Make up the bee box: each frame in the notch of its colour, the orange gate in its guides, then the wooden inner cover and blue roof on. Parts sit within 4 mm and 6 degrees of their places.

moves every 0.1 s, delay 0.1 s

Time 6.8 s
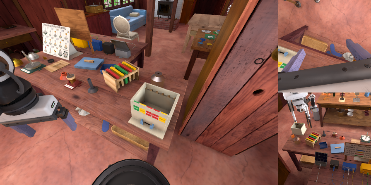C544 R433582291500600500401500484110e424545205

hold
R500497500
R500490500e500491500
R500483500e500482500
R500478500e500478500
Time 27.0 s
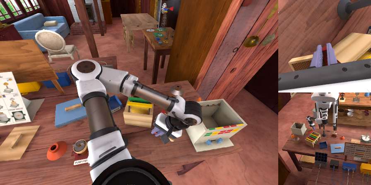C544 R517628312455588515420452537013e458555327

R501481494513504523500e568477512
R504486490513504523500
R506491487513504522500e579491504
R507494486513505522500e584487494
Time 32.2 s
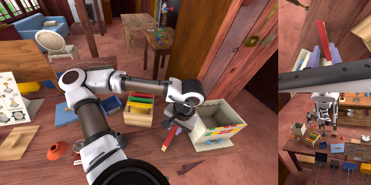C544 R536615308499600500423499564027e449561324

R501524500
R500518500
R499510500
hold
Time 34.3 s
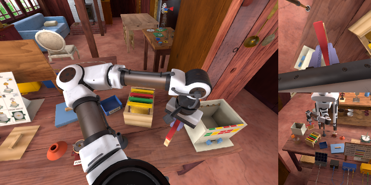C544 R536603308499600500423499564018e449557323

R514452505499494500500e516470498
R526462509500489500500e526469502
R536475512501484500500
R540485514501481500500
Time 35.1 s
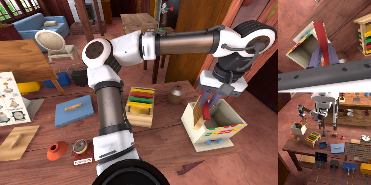C544 R562581317499600499404499528018e474540327

R544501515501480499500
R543500516501481500500e541500504
R540500515501482500500e541508506
R536501513501484499500
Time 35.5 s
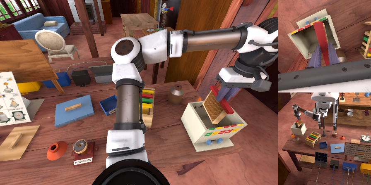C544 R581581323499600500400499499018e492540330

R527501510500490499500
R517500506500496500500
R507500503
R502500501
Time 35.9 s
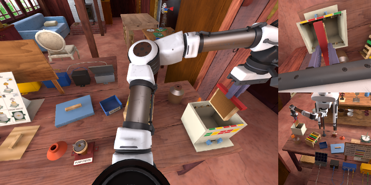C544 R592581327499600499401499487018e504542331

hold
hold
R500513500500499499500
R500527500
R499540500
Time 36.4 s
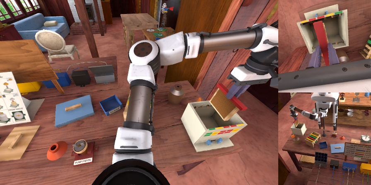C544 R592583327499600500401499486018e505543331

R500546500e496518507
R500544500
R500537500
R500530499
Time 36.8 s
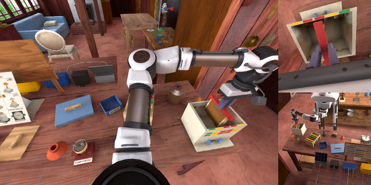C544 R592602327500600500401500486018e503551334

R500524500
R499521500
R500520500e500507502
R500517500e500504501
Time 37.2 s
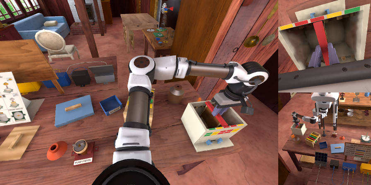C544 R592613327500600500401500486018e503557336

R500513500500500500510
R500507500500500500503
hold
hold
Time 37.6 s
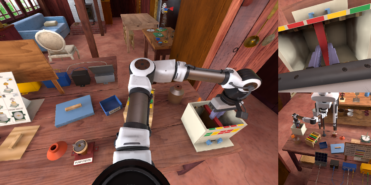C544 R592619327500600499401500486021e503559336

hold
hold
hold
hold
hold
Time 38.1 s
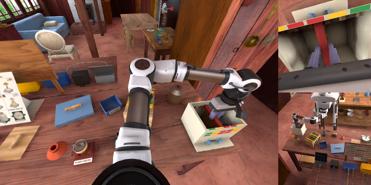C544 R592619327500600500401500486021e503559336

R500479500
R497460501500499500500
R482459506500495500500e482479495
R466469512500490500503e466482495
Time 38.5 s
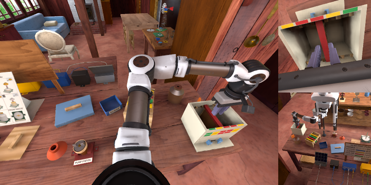C544 R590608327500600500401500484021e502555336

R457481516500485500500e457488495
R454490516499482500500e455491493
R453496516499481500500e454495491
R453498516500480501500
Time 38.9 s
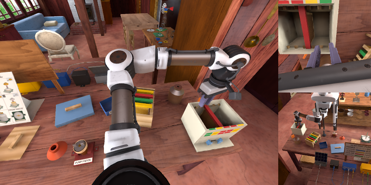C544 R572601334500600499408500462024e485549333

R453499517500480501500
R453500517500480500500
R453501516500480500500
R453500516500481501500e461497481
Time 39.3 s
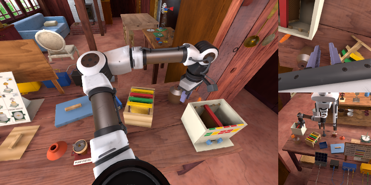C544 R551600341500600500423500436024e465549328

R453500517500481501500e464496479
R453500517500480500500e465499478
R453501517500480500500e467500477
R453502517500481500500e470500477
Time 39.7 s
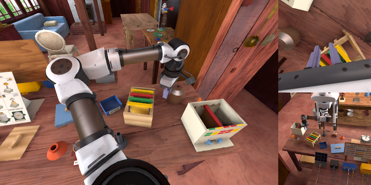C544 R531601348500600500445500416024e449549320

R453505516500481501500
R454509516500481501500
R459516515500482500500
R465522512500484500500
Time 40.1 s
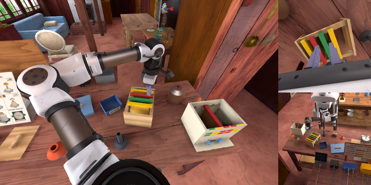C544 R511604356500600500471500404024e436550310

R478521507500490501500
R491517503500496501500e496504497
R498509501500499500500
hold
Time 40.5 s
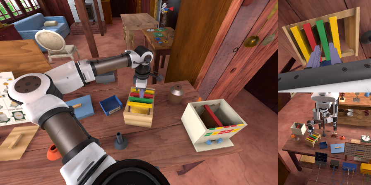C544 R503612358500600499484499401024e431554306

hold
hold
R501512500
R500524501
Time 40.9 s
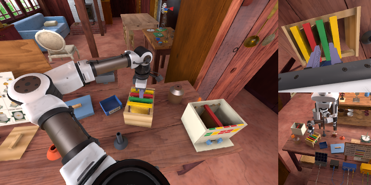C544 R503612358500600500484500401024e431554306

R500525501
R500518500
R500510499
hold
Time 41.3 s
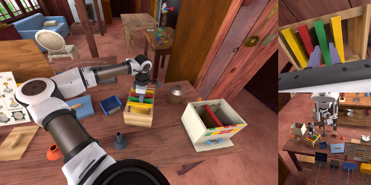C544 R503621358500600499484499401024e430558307

hold
R500500500500500500494
hold
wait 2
R500500500500500500494
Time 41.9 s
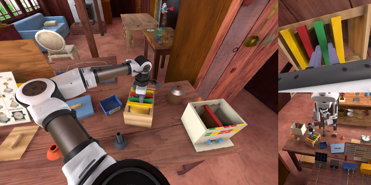C544 R503622358500600499484499401019e430559307

hold
hold
hold
R500488500e501491498
R500475500e502485497
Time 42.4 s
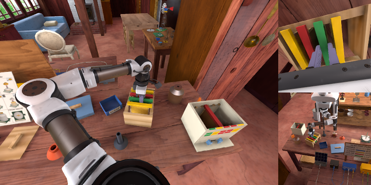C544 R503622358500600499484499401019e430559307

R500460500e503480496
R500449500e505477495
R501443500e507475495
R503444499500501500500e509476497
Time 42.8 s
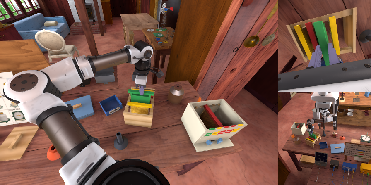C544 R503603358500600499484499401019e431551306

R513453495500505500500e511479501
R524464489500510500500e514484506
R531476486500516500500e516489510
R534485484500519500500
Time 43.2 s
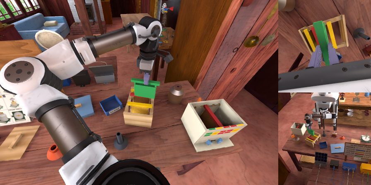C544 R510585355500600499473499404019e436542306

R536492483500519500500
R537495483500519500500
R537497483500520500500
R537499483500520500500
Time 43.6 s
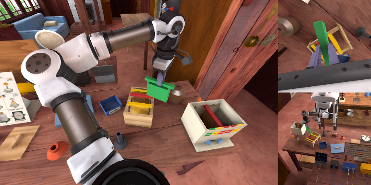C544 R526581348500600500446500416019e444540312

R536500483500520500500e524498516
R536499483500519500500e525498515
R537499482500519500500e527499515
R537500482500520500500e529500515
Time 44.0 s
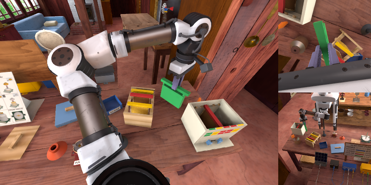C544 R541581340499600500424499435019e455540319

R536500483500520500500e530500515
R536499483500519500500e532501514
R537499483500519500500e533501513
R537500483500519499500e534501511
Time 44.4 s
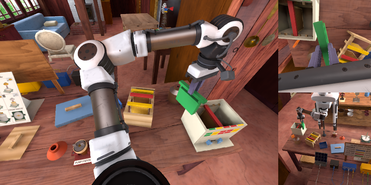C544 R557581333499600500408499460019e468540326

R535500483500518499500e533501509
R532499484500516500500e532501507
R525499488500510500500e525499504
R516500492500504500500
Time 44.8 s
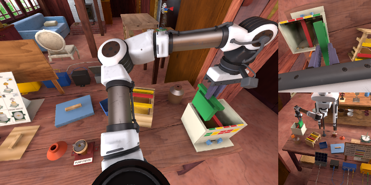C544 R572581326499600500401499485019e483540330

R507499497
R502499499
hold
hold
R500512500499500504500
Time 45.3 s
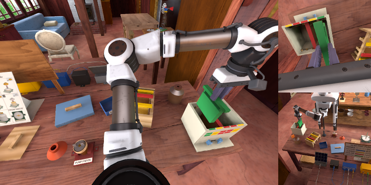C544 R575581324499600500401499486019e488540330

R500526501499500507500
R501539501499500506500
R500546500e502517507
R499544500e499516506
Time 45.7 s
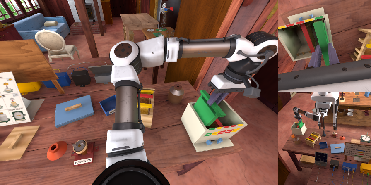C544 R575591325492600499401492486019e491544332

R499536500500500500500
R500528500
R500523500
R500521500
